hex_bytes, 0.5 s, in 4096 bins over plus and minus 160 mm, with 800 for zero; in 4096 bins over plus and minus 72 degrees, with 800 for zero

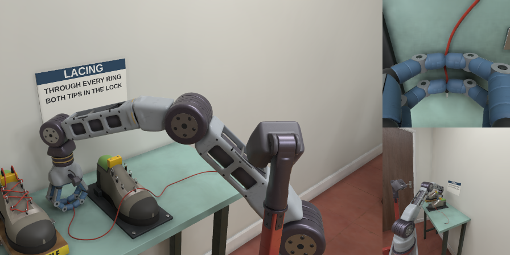R -352 700 945, 3 100 -2, -75 0 -66, 0, tips 19 -7 131, 18 6 131, -18 8 129, -18 -7 129. Base. Camera 697, 1 41 91, 100 -2 0

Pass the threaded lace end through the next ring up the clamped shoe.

80C7FD704800800800FFF8008008008008008008007F37F3800800800800800800
